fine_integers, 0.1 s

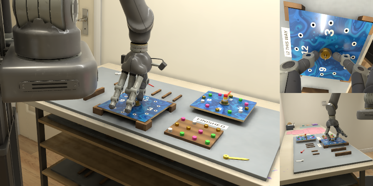R 351 258 65, 1 1 -100, -66 -75 -1, 34, tips 0 -31 177, 30 122 159, 0 27 179, -30 121 160. Base. Camera 70 -727 487, 27 89 -36, 96 -26 6
35108,25759,6542,-29280,11086,-72,3415,0,-3077,17660,3034,12198,15930,0,2668,17853,-3034,12114,16017,0,0,0

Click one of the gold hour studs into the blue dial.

35112,25777,7029,-29282,11087,-69,3097,0,-2777,17560,3034,12459,15668,0,2568,17753,-3034,12464,15664,-18,0,0
